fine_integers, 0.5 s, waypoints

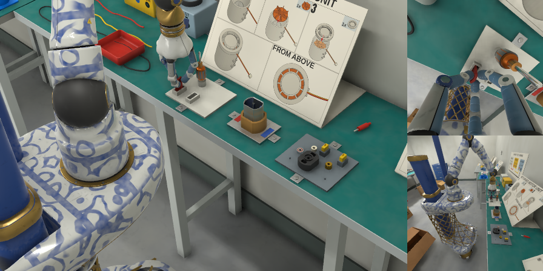R 421 136 50, 1 1 -100, 0 -100 -1, 10, tips 0 -12 147, 12 7 146, -11 6 147. Base. Camera -404 -877 1031, 49 55 -67, 71 -70 -7
42060,13620,4978,-31358,79,-128,958,0,-1159,14671,1198,690,14623,-1128,636,14672,0,0,0

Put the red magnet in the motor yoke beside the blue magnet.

42063,13622,4981,-31358,79,-128,0,0,-403,14363,362,168,14192,-189,117,14182,17,-13,0
